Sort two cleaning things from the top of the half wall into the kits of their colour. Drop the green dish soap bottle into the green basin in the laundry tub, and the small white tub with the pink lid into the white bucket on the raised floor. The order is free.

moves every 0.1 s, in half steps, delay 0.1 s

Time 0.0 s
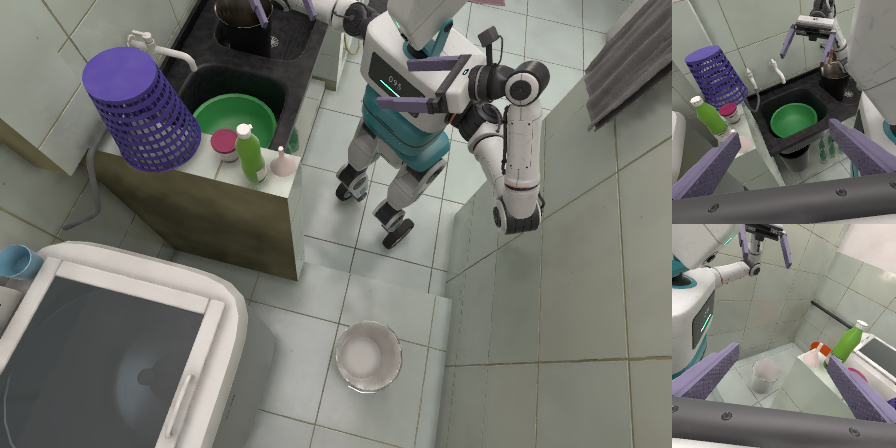C567 R482668459540535415415480451128e470712545 L541652399427552544555507584128e613680335

hold
R499500494503500500500
R499500484506502499500
R499498477508504499500
R499498474510506497500
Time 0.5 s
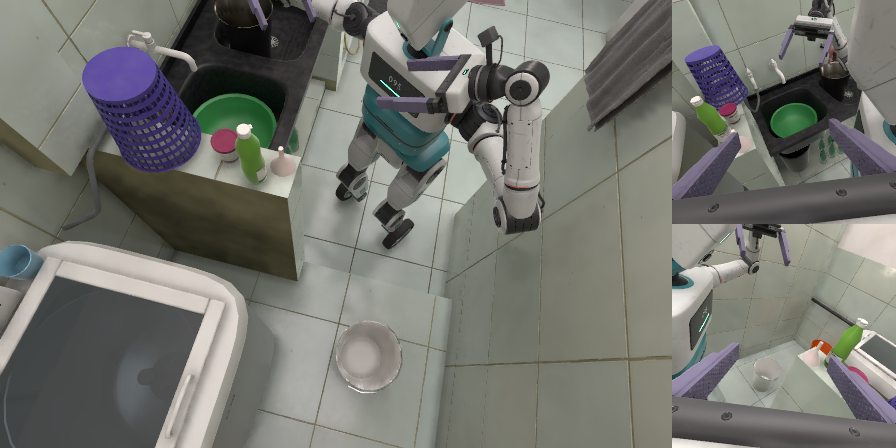C567 R482668457540537416414482452128e471710546 L541652399427552544555507584128e613680335

R493498475510508497500e508458516 Le500500500
R491500474510508497500e488476489
R491498464512508496500e465488456 Le500500500
R493498451518512496500e449488427
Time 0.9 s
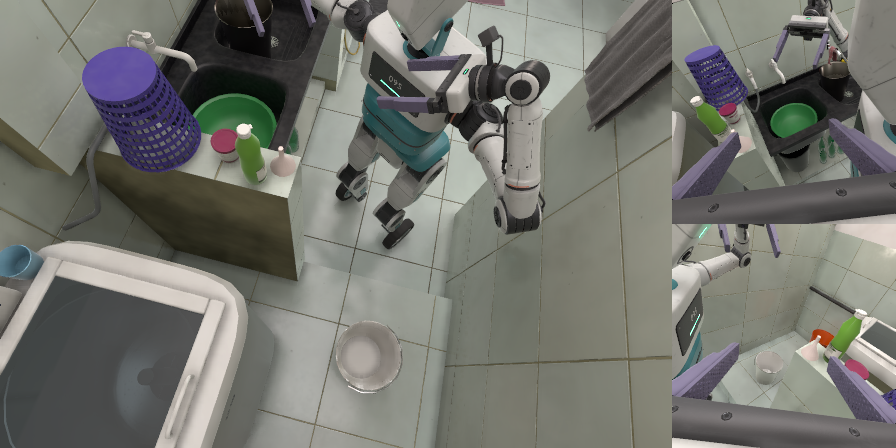C567 R480668451536543417411488455128e471701548 L541652399427552544555507584128e613680334

R493498444522514493500e449480413 Le500498500
R490498434523518495500
R488498428526522494500
R488494423526524494500
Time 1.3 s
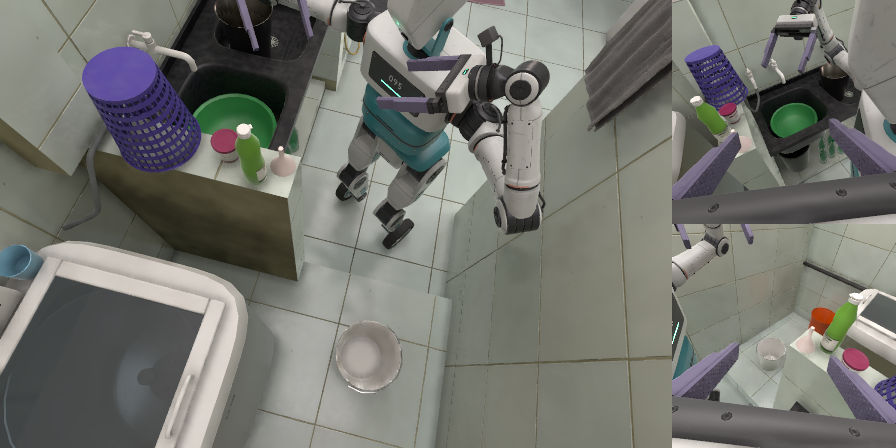C567 R478667438529556422406499465128e461696530 L541652399427552543555507584128e614679334

R488496423525524496462
R488496423524524497500
R487496425524526497500
R487496425523528499500
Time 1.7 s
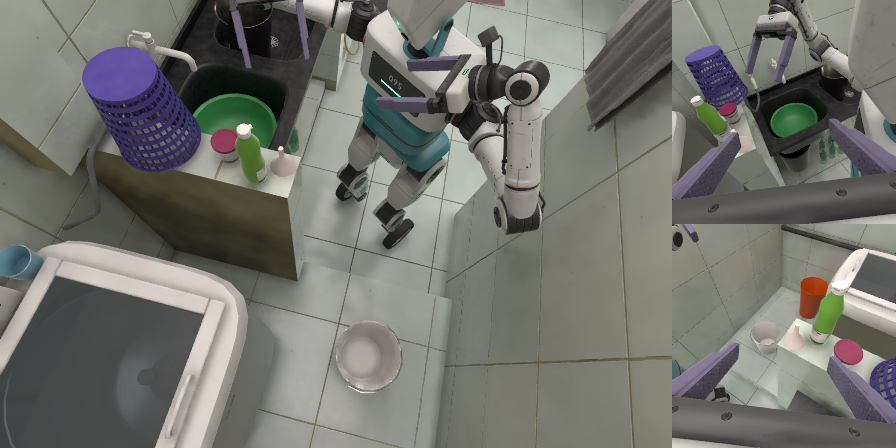C567 R476666421518570431402508483118e456684509 L541652399427552543554507584128e614679334

R487496425520528499500e519438432
R486496426520530499500e527434441
R484496425517532500500e532438437
R484498425516530502500e538440439
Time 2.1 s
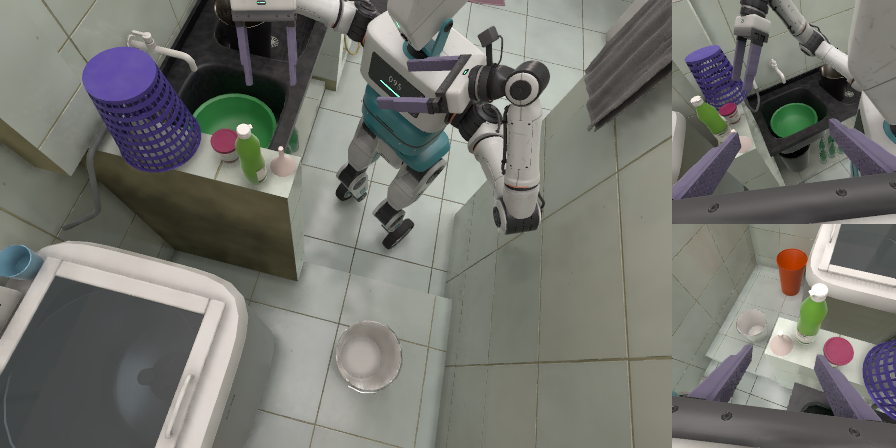C567 R473666404504581442401510507090e461670493 L541652399427552543555507584128e613680335

R485502428516530502500e544444438
R483508431515532503500
R483518434514532505500
R483526444511528505500
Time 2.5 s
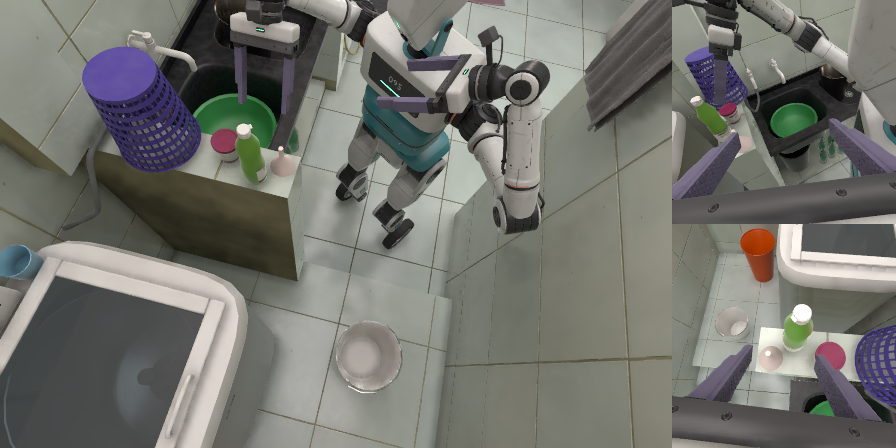C567 R469667389490588454405505532090e470658478 L541652399427552543555507584128e613680335

R484532457509524504500
R487530474505518503500
R492526484503510502500
R496516492500504500500
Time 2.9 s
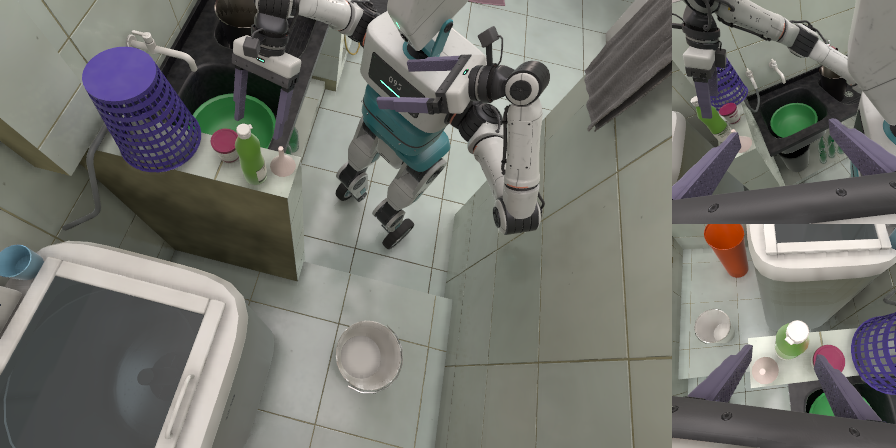C567 R466673381480591463412500547090e477656467 L541652399427552544555507584128e613680335

hold
hold
R500498500500500500500
hold
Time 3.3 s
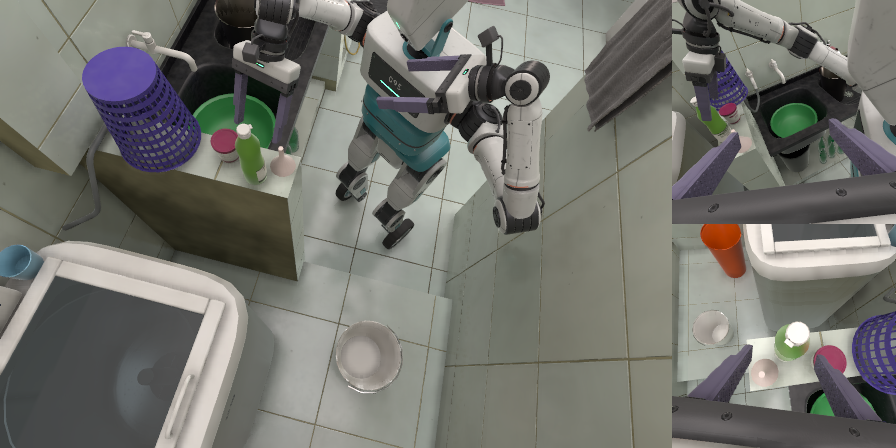C567 R466674380480591463412500548090e477657466 L541652399427552544555507584128e613680335

R500500500
R500502500500500500494
R494508498
R489516495500502500494
R482532487
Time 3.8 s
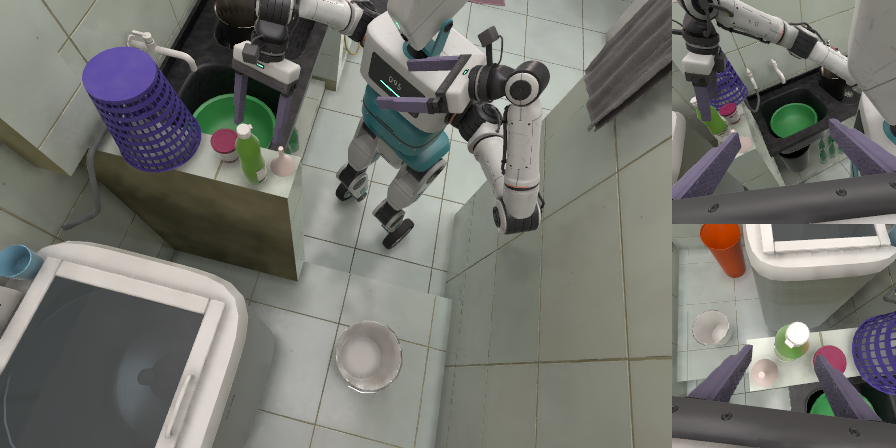C567 R466675380480591463412500548090e477657466 L541652399427552544555507584128e613680335

R478546482500502500494
R479554478
R482556477500500500494
R487550481
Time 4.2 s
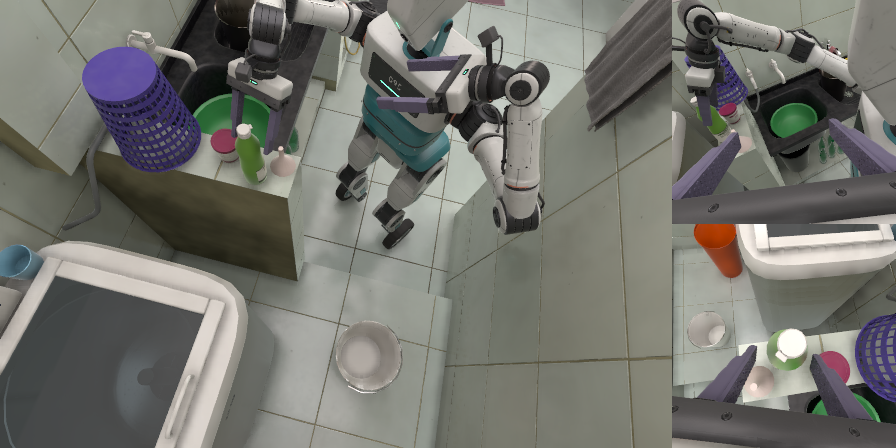C567 R461684376479591463413500550078e474662465 L541652399427552544555507584128e613680335

R490538486499500502497
R494528488
R496522492
R498512496
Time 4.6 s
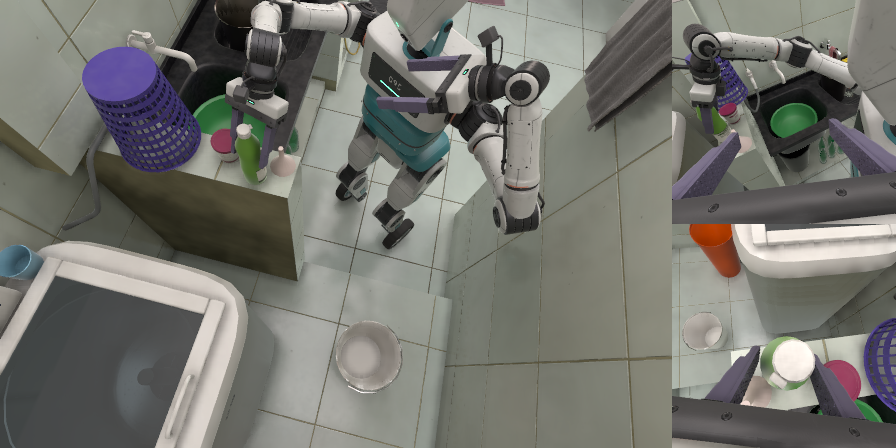C567 R459693373479590463413500550069e472667464 L541652399427552544555507584128e613680335

R498504499
hold
R500500500500500500494
hold
R500500500500500500494
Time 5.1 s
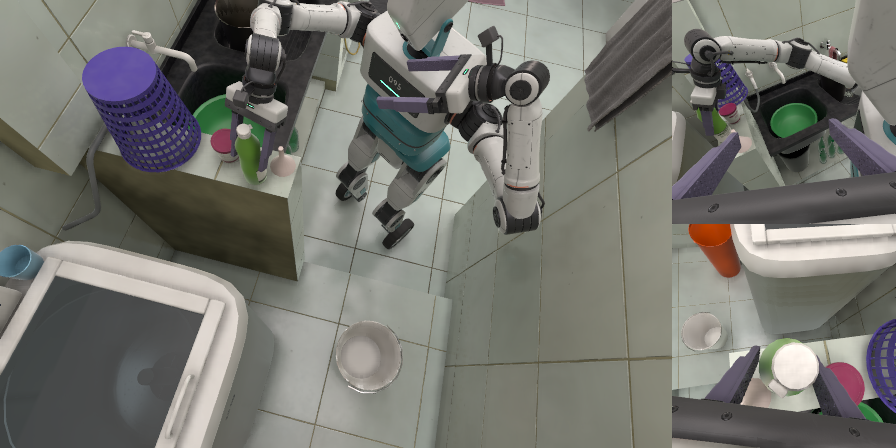C567 R459695372479590463413500550069e471667464 L541652399427552544555507584128e613680335

hold
R500500500500500500494
hold
R500500500500500500494
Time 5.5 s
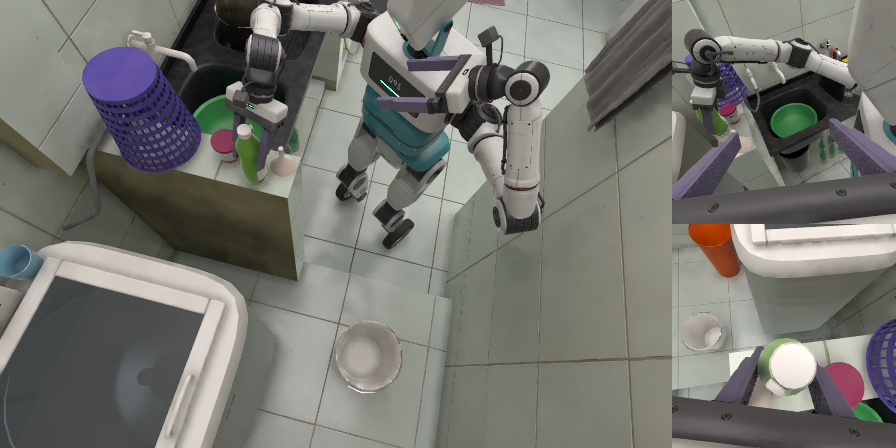C567 R458695372479590463413500550057e471667464 L541652399427552544555507584128e613680335

hold
R500496500500500500494
R502486501
R505470503501500498500
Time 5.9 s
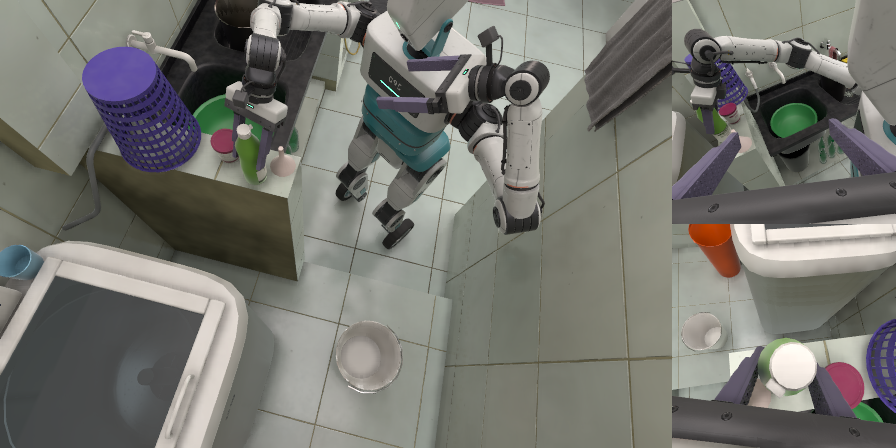C567 R458695372479591463413500550057e471667464 L541652399427552544555507584128e613680335

R509456511
R510452517500502497500
R509462519501502496500
R506478512
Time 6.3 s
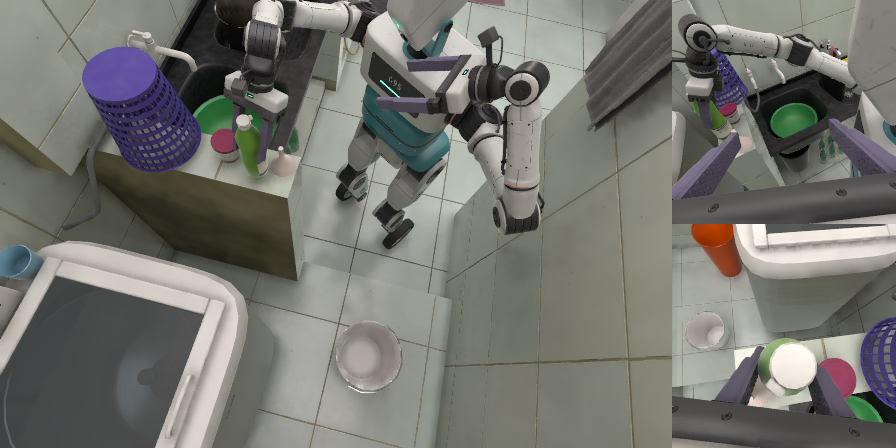C567 R460687374480591464413501550057e474663464 L541652399427552544555507584128e613680335

hold
R502496501
hold
hold
R499488509501502498500
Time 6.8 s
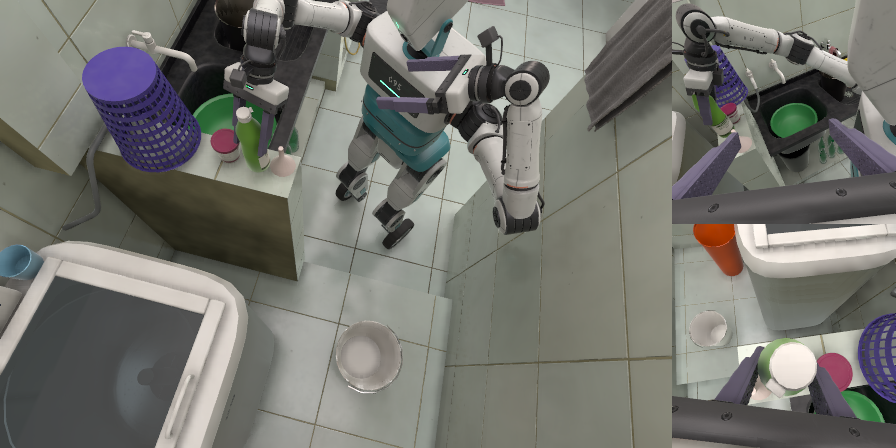C567 R461685376481592464414502550057e475662464 L541652399427552544555507584128e613680335

R501478520501502496500
R501468540502504494500
R496468561503506492500
R488482582504508491500e475492563
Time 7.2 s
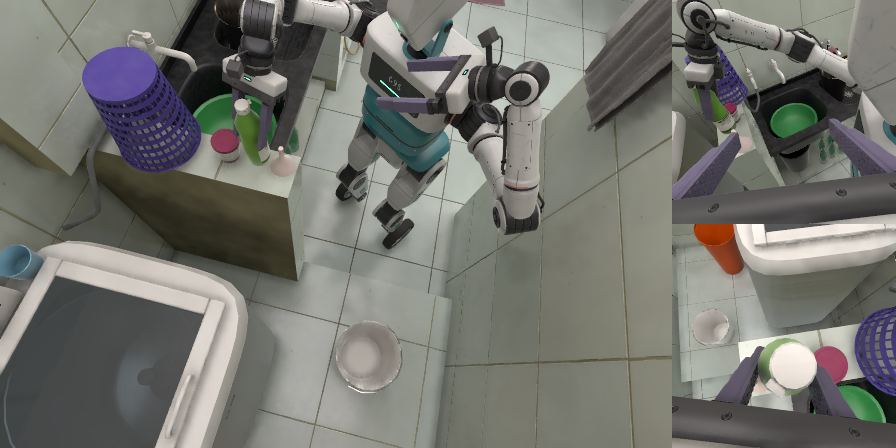C567 R460681380483592466415504552057e474660466 L541652399427552544555507584128e613680335

R478500597503510492500e466490589
R468518600503512492500e468498597
R462532595503512492500e468516587
R459544589505512493500e468530580
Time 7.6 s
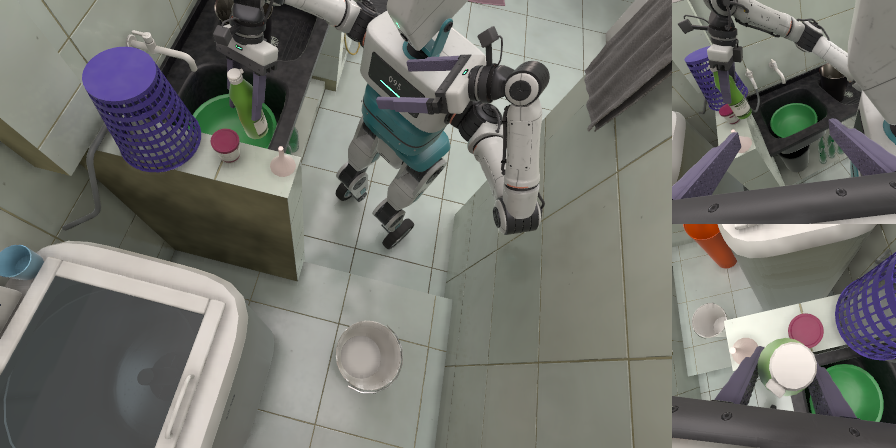C567 R456681400486594468419508558057e468659484 L541652399427552544555507584128e613680334

R458552583505512496500
R459556579504510498500
R460560574503510500500
R461564573501510498500
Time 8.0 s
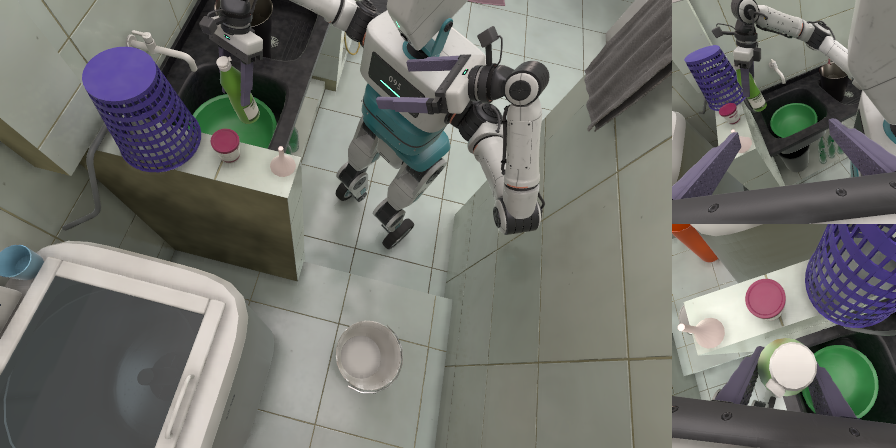C567 R446692419486595472425509565057e461667502 L541652399427552544555507583128e613680334

R462568571502510497500
R463572567503510500500
R465574563503508500500
R466576562502508501500
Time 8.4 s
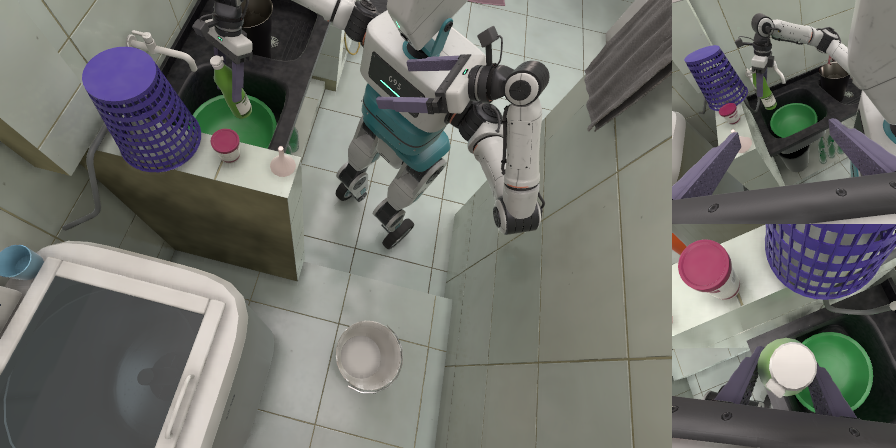C567 R438708434485595474430508571057e460678518 L541652399427552544555507583128e613680334

R470578560502508501500
R472582556502508501500
R473582555502508501500
R475584553500508503500
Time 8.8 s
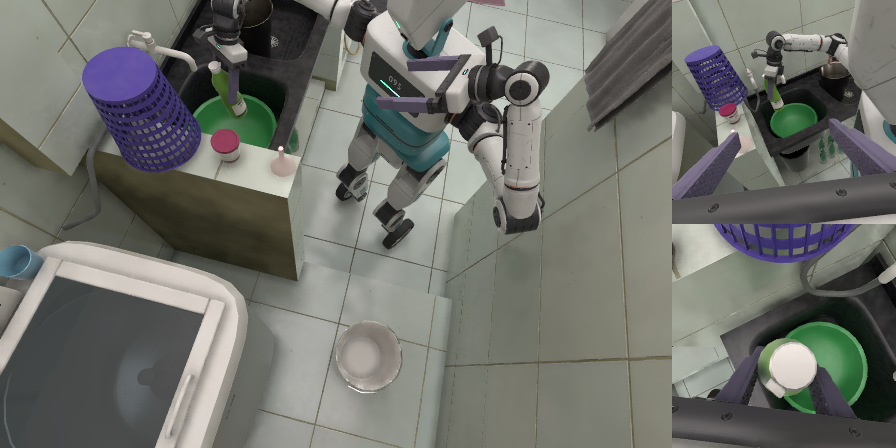C567 R430726447482595476435507575057e462688531 L541652399427552544555507583128e613680334

R477586550500508503500
R481590548500508503500
R484592547500506503500
R486592544499506504500
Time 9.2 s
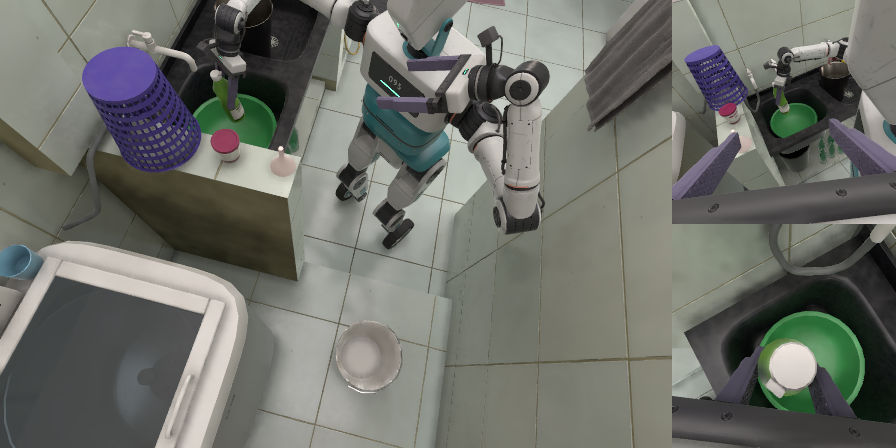C567 R425746458479595477439506579057e467695542 L541652399427552544555507584128e613680334

R489592539499506504500
R493594534500506507500
R497596532500504507500
R502598528498504506500
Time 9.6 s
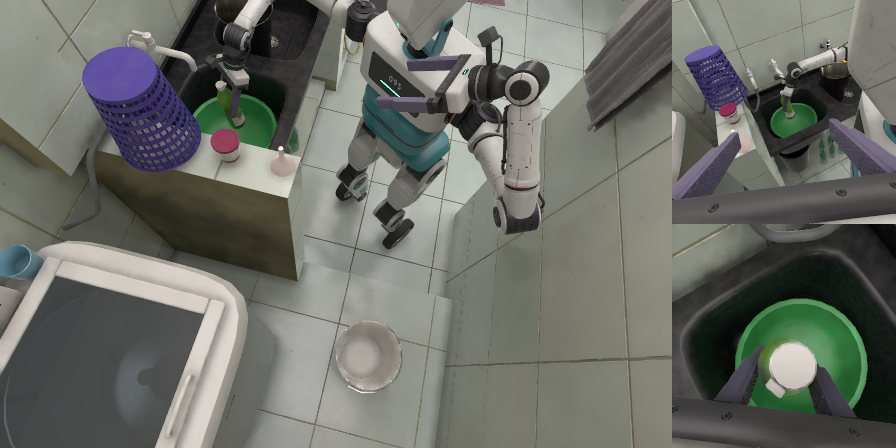C567 R422768467473594477443503582057e473699550 L541652399427552544555507584128e613680334

R504598525498504506500
R506600519500504507500
R507598515500502507500
R507590510498502506500
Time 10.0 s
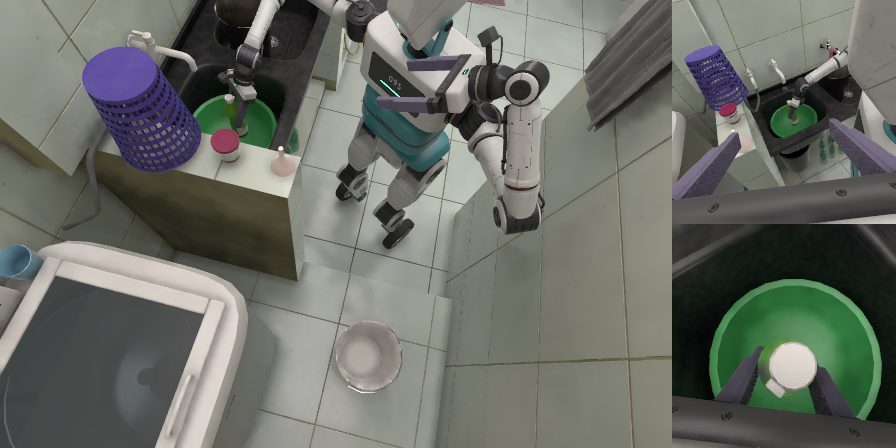C567 R423791473468592477445501584057e474702551 L541652399427552544555507584128e613680334

R504578508
R503560502e482512477
R502542501502500501500e485508480
R499526502e490508486
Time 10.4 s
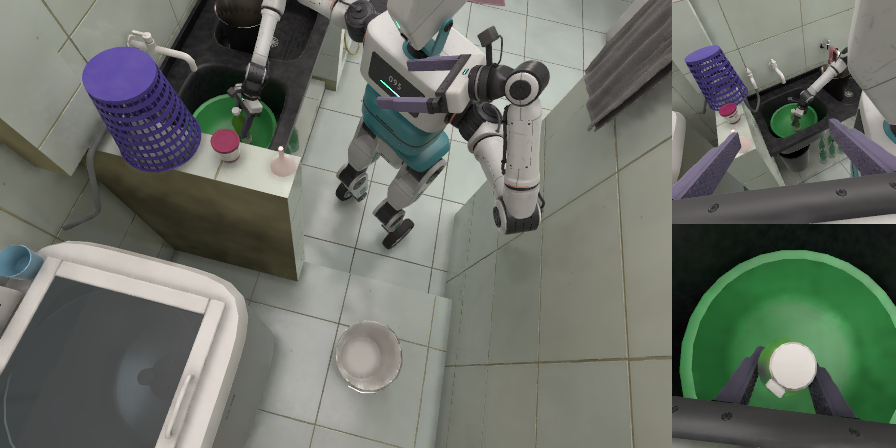C567 R424809474465591477446501584057e471705547 L541652399427552544555507584128e613680335

R503522502
R500510500
R500502500
hold
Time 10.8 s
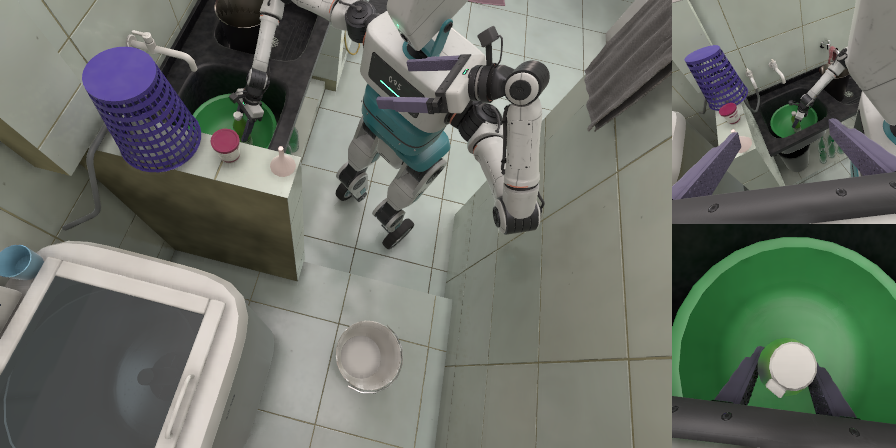C567 R424814474465591477446500584057e469707545 L541652399427552544555507584128e613680335

hold
R502502501500500500540
R502502501500500500540
R500502500500500500540
R500502500500500500540
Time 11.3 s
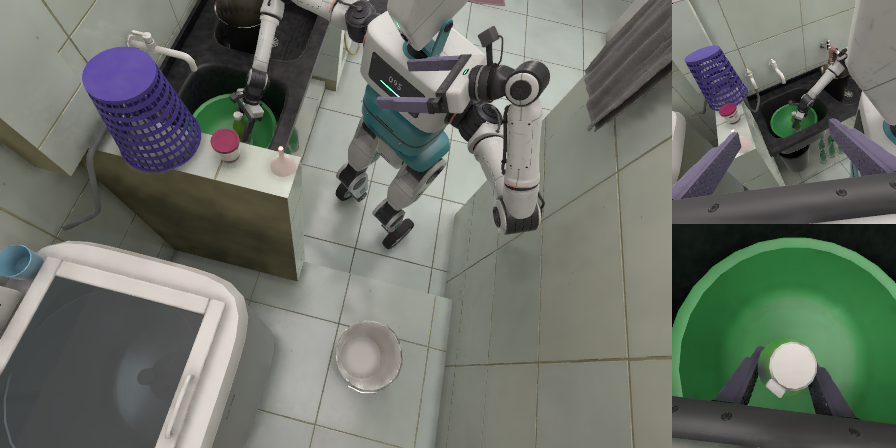C567 R424814474464590477446500584058e469707545 L541652399427552544555507584128e613680335

R500500500500500500540
R500498500500500500531
R500498500
hold
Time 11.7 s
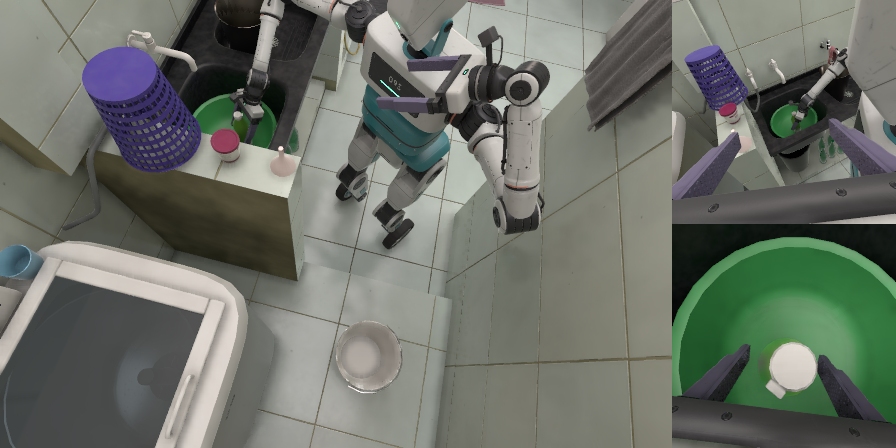C567 R424814474464590477446500584102e470707545 L541652399427552544555507584128e613680335

hold
hold
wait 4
R500494500
R500482500
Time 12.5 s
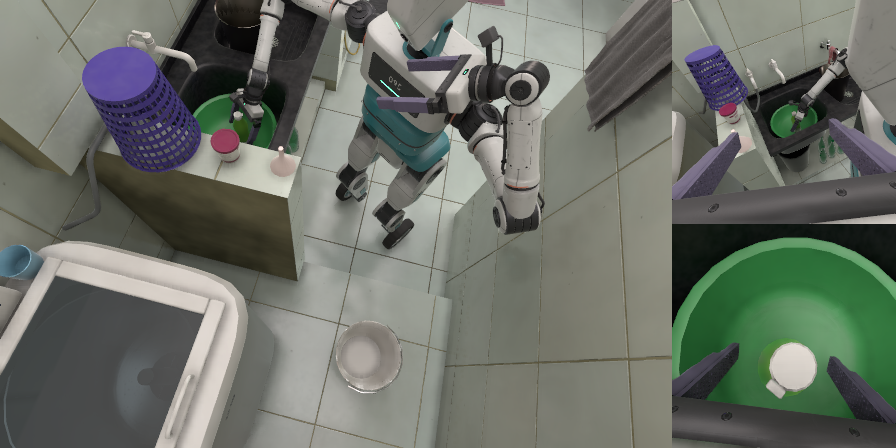C567 R424814475464590477446500584128e470707545 L541652399427552544555507584128e613680335

R498464499501500498500
R497444498501502498500
R496422495500502497500
R493408495502502494500
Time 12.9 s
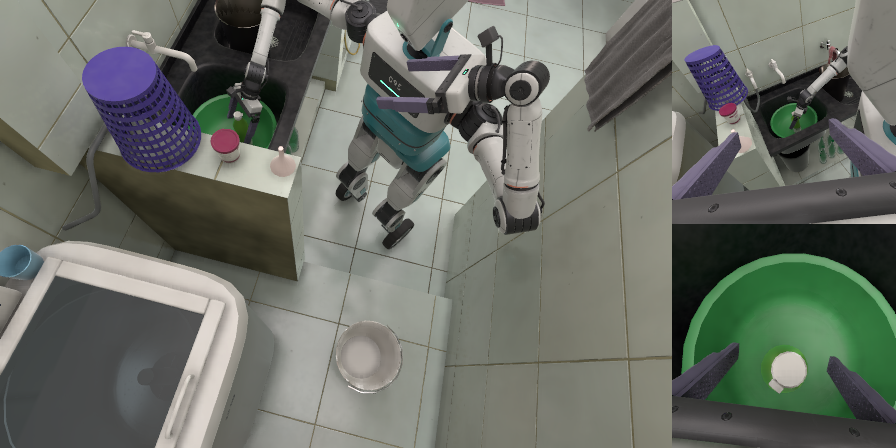C567 R423804474465591477446500584128e471704548 L541652399427552544555507584128e613680335

R493400493503504492500 L494502501
R495398487501504491500 L484506498500498497500
R498398486501506491500 L465510497500494493500
R499398484503508492500 L446514496500490490500
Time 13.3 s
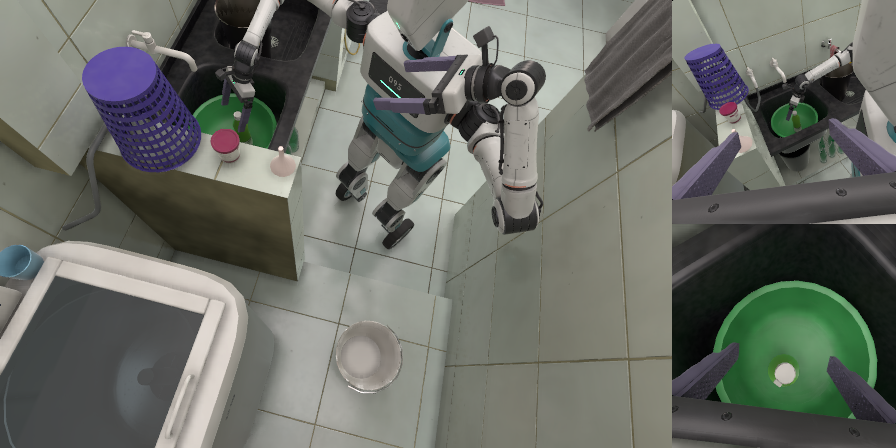C567 R422781472469593479449502586128e474701552 L539653399427554543554506584128e612680335

R503400482503508492500 L430520495499486487500
R508400481503510492500 L416526494499484484500
R513400482502510494500 L406528495500482483500
R517400480502510494500e481478472 L403528495499480484500
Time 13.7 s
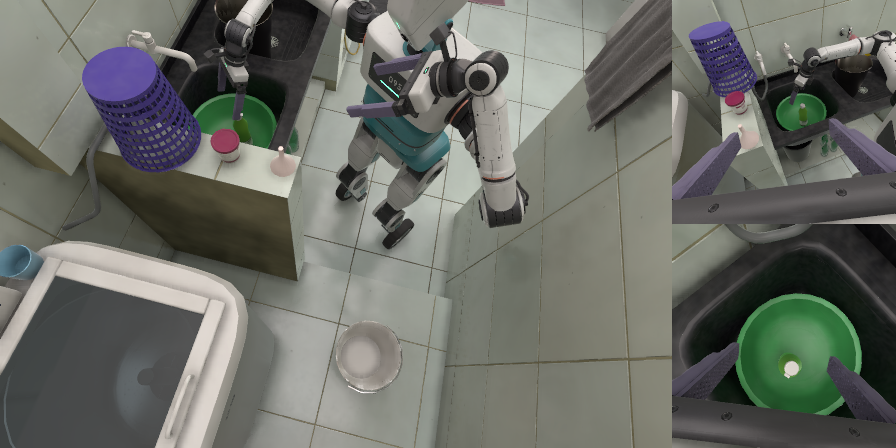C567 R424759468473595483455503589128e472699549 L522658398430562535545501589128e602675337

R519400479503512492500e479472468 L403528492499480487478
R522400479503514495500e477470464 L404526491499480487500
R524402480503514495500 L404526491499478487500
R528402481503512495500 L403526495499478487500
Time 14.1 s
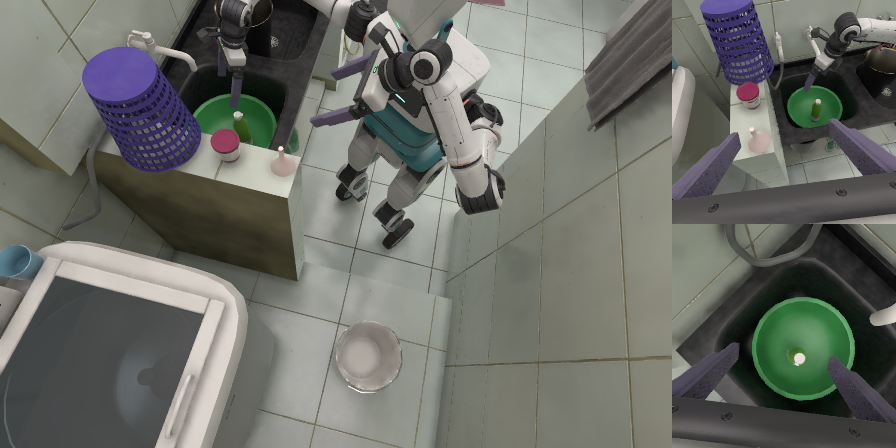C567 R428736464475596487464503593128e468693543 L501664396433570524531497595128e588669342

R531404480502512497500 L403526495498478489500
R531404480504514498500 L403528492497478490500
R531404480504514498500e487448449 L404528491497476490500
R532404479503512500500e498434454 L405530492497476490500
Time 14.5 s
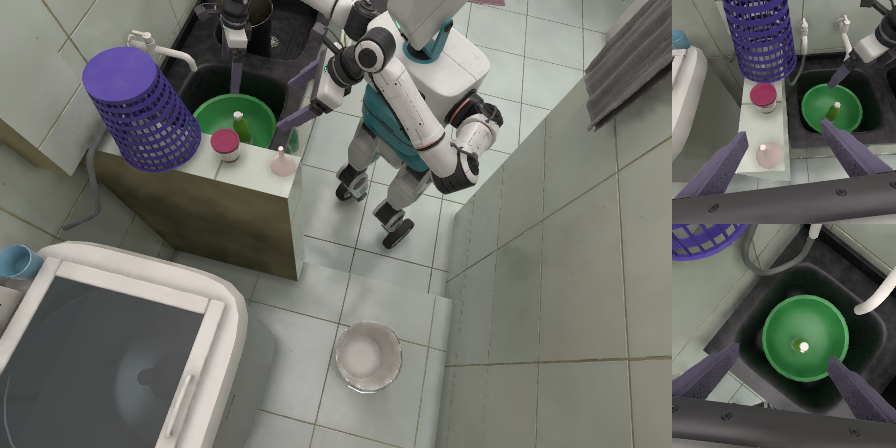C567 R435714460477597492473502596128e463685532 L479671395438577512514496599106e574664352

R536404481503512500500e508426461 L407536493496478492500
R537404482503514500500e520414465 L411542491495478494500
R533410482502512501500e530412472 L421546490496480495500
R529422486502510501500e535420478 L437546492498484496500
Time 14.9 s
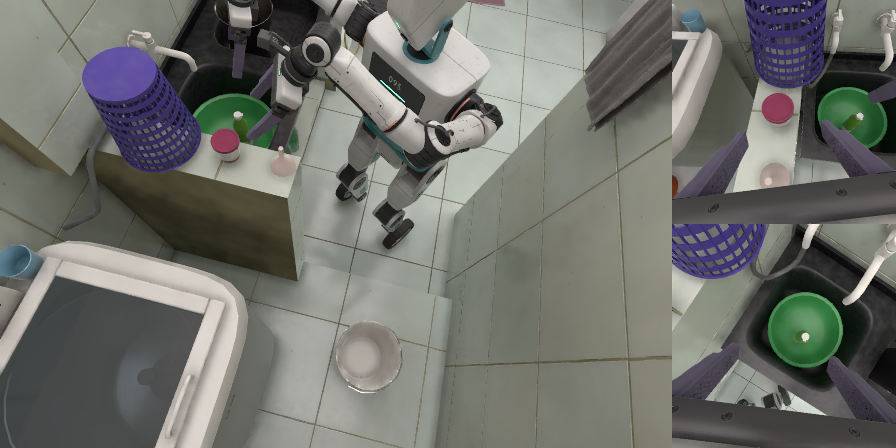C567 R443693455476597496483500599128e465669523 L460680393443582499497499600106e559662366

R523440489500508500500e533438484 L455540495498488499500
R516460492500506500500e525458489 L471528496499492502500
R509478494e515476493 L485518497500496500500
R504492498 L494508498500498500500
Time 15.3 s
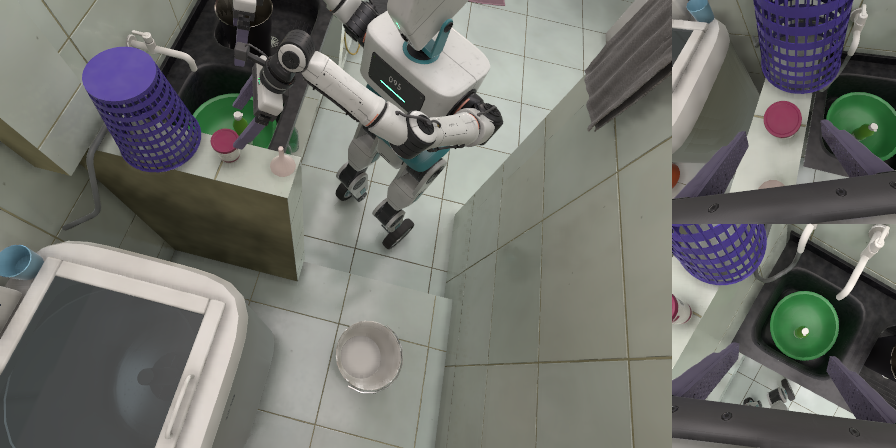C567 R447681453476597498489499599128e471655519 L451687392444583494489500599106e552665374

R500498500
hold
hold
L491510499499500502494
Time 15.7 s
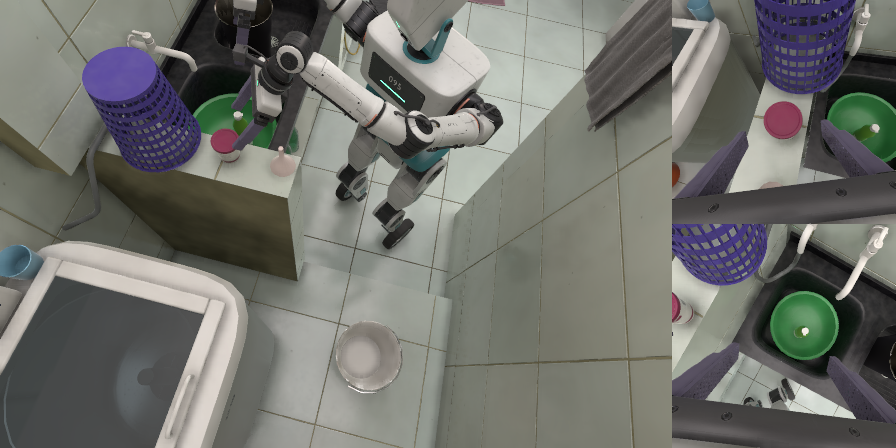C567 R448681453476597498489499599128e472653519 L450688392445583494489500599106e552665374

L482524497
L470542498500500503494
L459552495
L462552495499500502494
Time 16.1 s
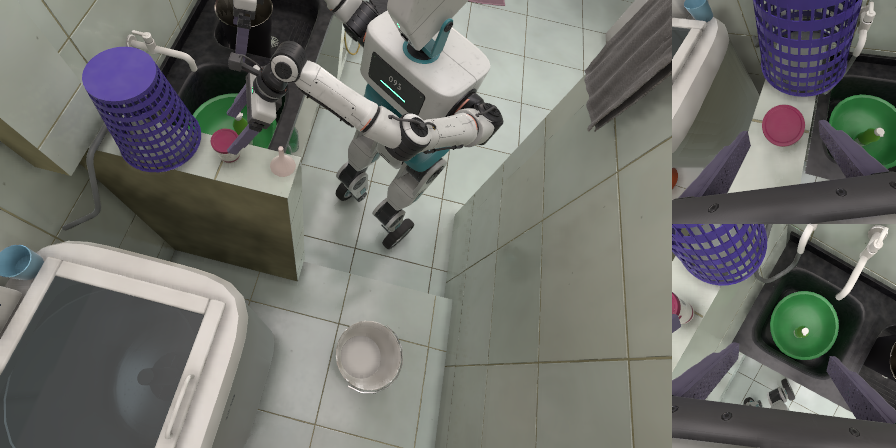C567 R448681453476597498489499599128e472653519 L445695391443582494489500599100e550668374

L471544496
L477532498
L482524497
L491512499500500500493
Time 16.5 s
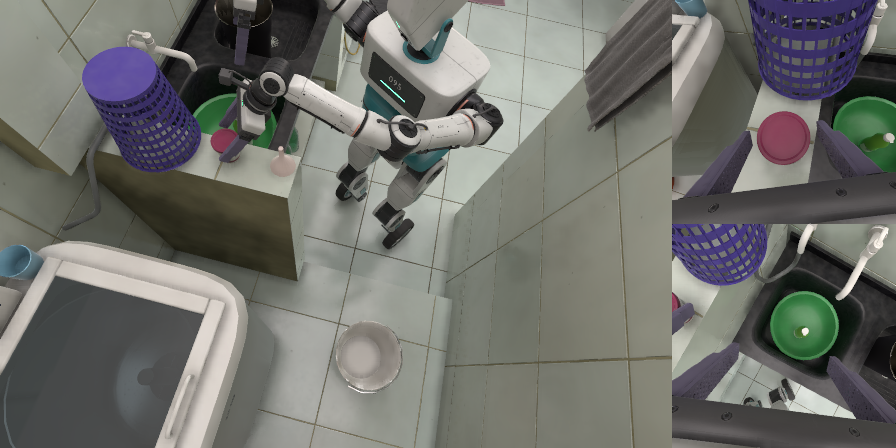C567 R448681453476597498489499599128e472653519 L439704390443582493489500599094e547673377

L497504500
hold
L500500500500500500494
hold
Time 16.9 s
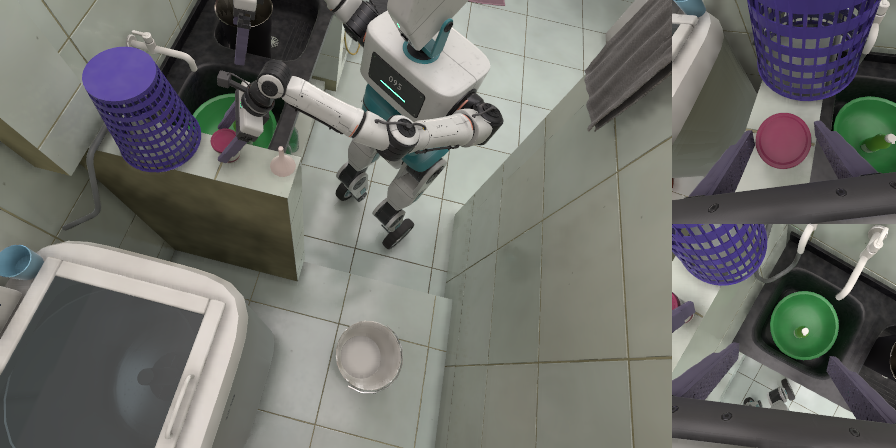C567 R448681453476597498489499599128e472653519 L438705390443582493489500599081e546674378

L500500500500500500494
hold
L500498500502500501494
hold
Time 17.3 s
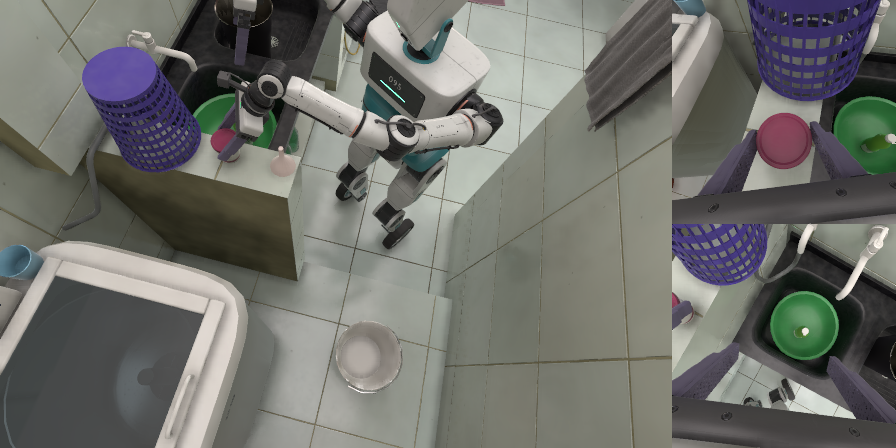C567 R448681453476597498489499599128e472653519 L438705390443582493489500599074e546674378

L500498500500500500494
L502488501
L504476498
L510462490500498500500
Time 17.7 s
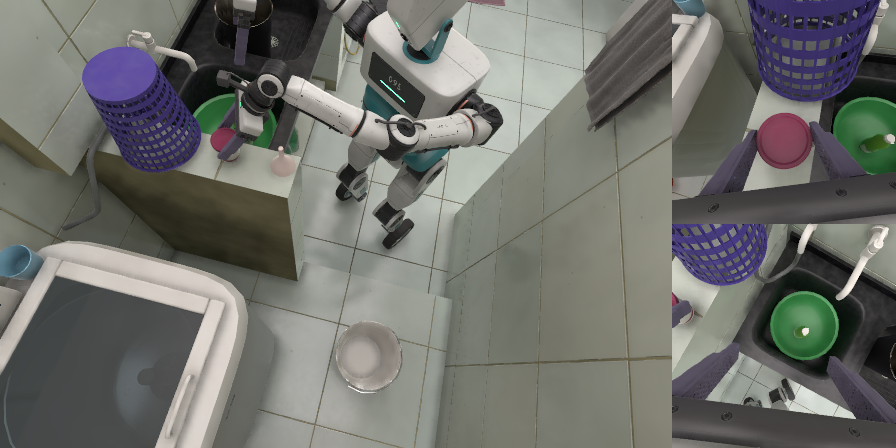C567 R447681453476597498489499599128e472653519 L438703390443582494489500599074e546673378

L516454484501496498500
L517462483501496498500
L515476486501496498500
L508488489
